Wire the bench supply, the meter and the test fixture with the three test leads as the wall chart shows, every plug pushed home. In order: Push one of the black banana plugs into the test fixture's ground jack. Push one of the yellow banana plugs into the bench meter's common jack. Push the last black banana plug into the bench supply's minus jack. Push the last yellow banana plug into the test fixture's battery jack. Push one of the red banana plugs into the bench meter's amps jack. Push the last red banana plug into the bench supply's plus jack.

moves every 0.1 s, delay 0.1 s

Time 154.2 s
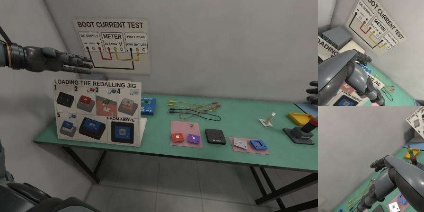C540 R605544317433533566573512568096t517487622i529606624m506607625r482607621e615595212 L435536351594529520530463412096t517513622i529394624m506393625r482393621e389592271 E519540

hold
R500498500 L500498500
R500494500e500493500 L500493500e500493500
R500487500e499487500 L500487500e500487499
R500481500e499481500 L500481500e500481499
R500476499e501477500 L500477499e500478501
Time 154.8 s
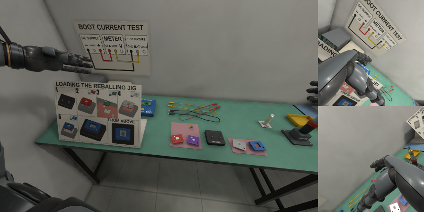C540 R605544317433533566573512568096t517487622i529606624m506607625r482607621e616596212 L435536351594529520530463412096t517513622i529394624m506393625r482393621e388593271 E519540

R500473500e503474502 L500473500e499475503
R500475500e502476501 L500475500e499476502
R500479500e500479500 L500479500e500479500
R500480500e499480500 L500480500e500480499
R500478500e500478500 L500478500e500478500
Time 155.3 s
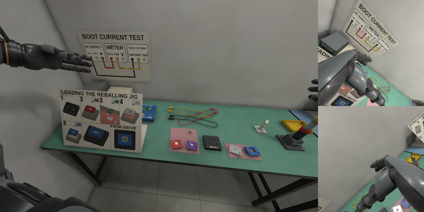C540 R605543317433533566573512568096t517487622i529606624m506607625r482607621e616595213 L435534351594529520530463412096t517513622i529394624m506393625r482393621e388592272 E519540

R500478500e500478500 L500478500e500478500
R500479500e500479500 L500479500e500479500
R500479500e500480500 L500479500e500480500
R500479500e500479500 L500479500e500480500
R500480500e500480499 L500480499e500480499
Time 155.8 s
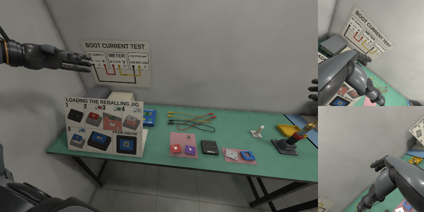C540 R605543317433533566573512568096t517487622i529606624m506607625r482607621e616595213 L435534351594529520530463412096t517513622i529394624m506393625r482393621e388592272 E519540

R500481499e499481499 L500481499e500481499
R499481499e499481499 L500481500e501481499
R500484500e497483498 L500484500e502483497
R500490500e497488498 L500490500e502489497
hold
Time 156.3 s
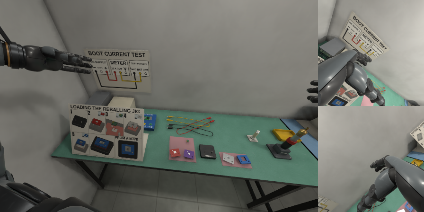C540 R605544317433533566573512568096t517487622i529606624m506607625r482607621e616596212 L435536351594529520530463412096t517513622i529394624m506393625r482393621e388593271 E519540

hold
hold
hold
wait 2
Lm500508500r500502501
Lm500530495r502525501
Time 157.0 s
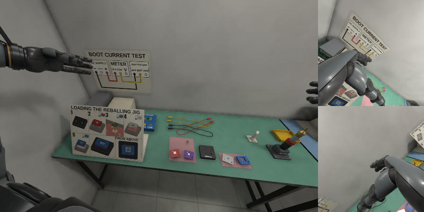C540 R605545317433533566573512568096t517487622i529606624m506607625r482607621e615595212 L435536351594529520530463412096t517513622i529394624m506393625r482393621e389592271 E519540

Lm500552475r505554485
Li500501500m500550455r504558459
R500500500 Lm500529459r502537448
Lm500509477
hold
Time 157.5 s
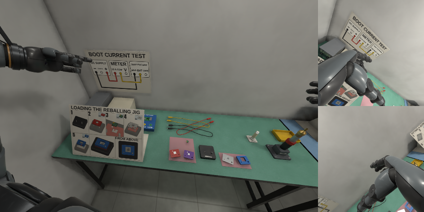C540 R605545317433533566573512568096t517487622i529606624m506607625r482607621e615595212 L435536351594529520530463412071t517513622i529395624m506455583r487459583e389592271 E519540

Lm500500498r500500495
L498503500t500497501i499508501m500500499
L491513502497500503500t500492502i499514502
L482525504495499506500t500488501i499515497
L475534504493499507500t500489501i499513492
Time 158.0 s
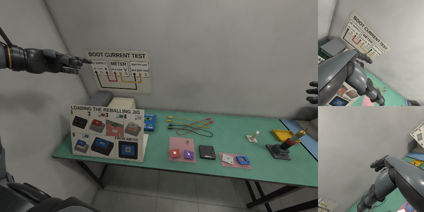C540 R605545317433533566573512568096t517487622i529606624m506607625r482607621e615595212 L433539351593531520531462413063t517510623i528403625m506456575r487460567e389593270 E519540

L472540503492498508500t500490497i499512486
L470542501492498509500t500489491i499511488
L471542500492498510500t500488485i499510493
L471542500492498510500t500489487i499510498
L471543500492497510500t500490492i499506499
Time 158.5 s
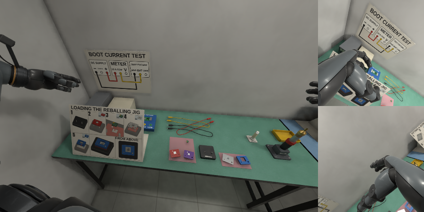C540 R605545317433533566573512568096t517487622i529606624m506607625r482607621e615595212 L418561352587547517540456420032t517489615i527425610m506456575r487460567e388595261 E519540

L472543499493497509500t500490497i499505499
L472543498493497509500t500491500i500501500
L472543497492497510500t501498500i500504499m500500499r500500499
L472544497492497510500t500502500i500502500m500500499r500499500
L473543496492497510500t500499500m500501500
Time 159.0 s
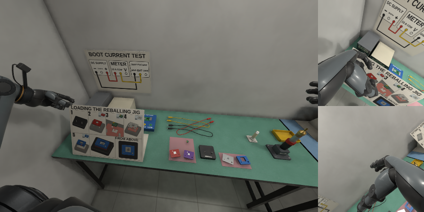C540 R605545317433533566573512568096t517487622i529606624m506607625r482607621e615595212 L402585351576564513552452429015t517476608i526433609m506456575r487460566e388596252 E519540

L473544496492497510500t500497500m500500501r500500501
L474544496492497511500t500498500i500501500
L475544496491497511500t500494498i499506498m500500498r500500498e496493491
L475545497491498510500t500498500i500500501m500500499r500500499e495493494
L476546498492498511500i500498501m500500501r500500501e497495498
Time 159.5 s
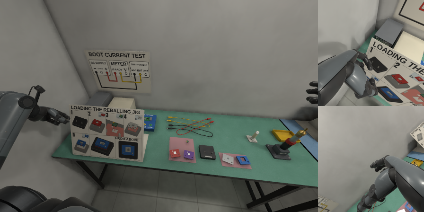C540 R605545317433533566573512568096t517487622i529606624m506607625r482607621e615595212 L386610348562578505564453440011t518474607i525436608m506456575r487460566e387594246 E519540

L478547499492498512500m500500501r500500501e498496501
L481547500491499511500
L483548502492500507500
L486546505493500502500
L493538505495500497500
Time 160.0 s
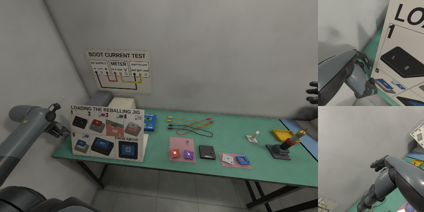C540 R605545317433533566573512568096t517487622i529606624m506607625r482607621e615595212 L374636348547588492573456448011t518473608i526434609m506456575r487460567e386593249 E519540

L499527504498500494500
L502513502500499495500
L501503500
hold
hold
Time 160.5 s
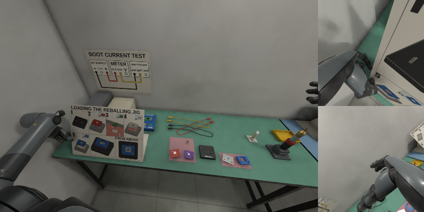C540 R605545317433533566573512568096t517487622i529606624m506607625r482607621e615595212 L372649349553584488570448451011t518473608i526434609m506456575r487460567e388595253 E519540

L502500497t500503500i500497500
L505500494t500508501i501492500
L510499492500501500500t500511501i501489500
L514498492t500508500
L516498493t500505500
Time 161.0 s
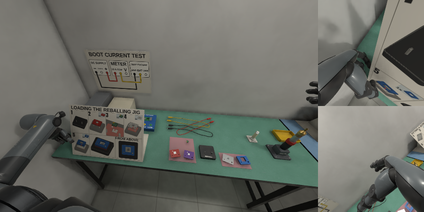C540 R605545317433533566573512568096t517487622i529606624m506607625r482607621e615595212 L375649347553584488570449450022t517480609i526427609m506456575r487460567e388596250 E519540

L516498493499500500500
L511498489499499500500t500501500
L505497485500497500500
L502497481500496500500
L502498479500495500500e501498478
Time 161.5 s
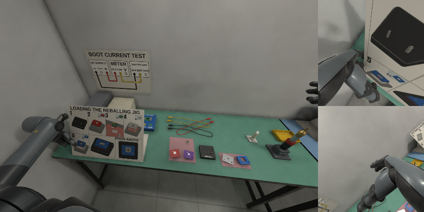C540 R605545317433533566573512568096t517487622i529606624m506607625r482607621e615595212 L381648341553584489571449452029t517485608i527422609m506456575r487460567e389597244 E519540

L503499479500494499500
L503499479500494499500
L502500482500495500500
L501500487500496500500i500501499
L500500493
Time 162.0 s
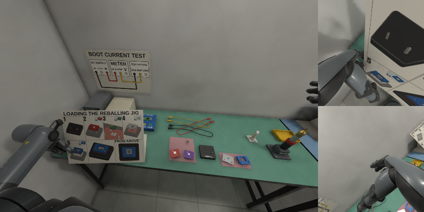C540 R605544317433533566573512568096t517487622i529606624m506607625r482607621e615595212 L383647330554584494576449459029t517485608i527422609m506456575r487460567e391597232 E519540

L500500498499499500500
L500500500
hold
L497500500
L485502502501500500500
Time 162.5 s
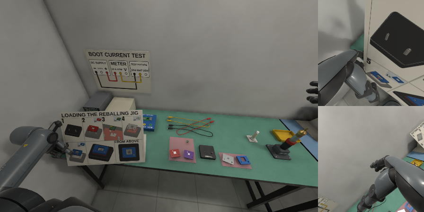C540 R605544317433533566573512568096t517487622i529606624m506607625r482607621e615595212 L383647329554584495577449462029t517485608i527423608m506456575r487460567e392597230 E519540

L474504502500500500500i500500501
L477508488494503500500
L488512470488505500500
L506514460485506500500
L522515458485507499500
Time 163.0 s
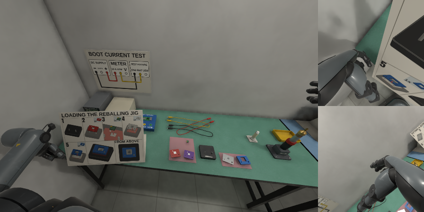C540 R605544317433533566573512568096t517487622i529606624m506607625r482607621e616595212 L374650322554583486575445463029t517485608i527423609m506456575r487460567e390594231 E519540

L532516461486508498500
L536518464486508497500e501494488
L538519468487507497500e501495491
L540519470488507497500
L542519470489507497500
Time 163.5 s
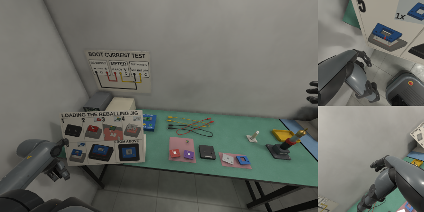C540 R605544317433533566573512568096t517487622i529606623m506607625r482607621e615595212 L390660301553574458568434470029t517485608i527423609m506456575r487460567e391591224 E519540

L543519471489507497500
L543519472490507497500
L544518472490507497500
L544518472491507497500
L544517472491507497500
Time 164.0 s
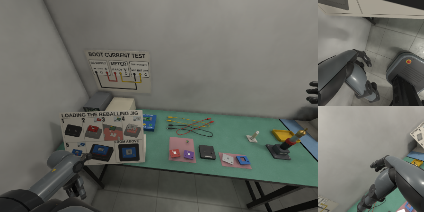C540 R605545317433533566573512568096t517487622i529606624m506607625r482607621e615595212 L414670284549560437561425475029t517485608i527423609m506456575r487460567e393594222 E519540

L543517471491507497500
L543516472492506497500
L543516472492506497500
L542515472493506497500
L536512476494505498500
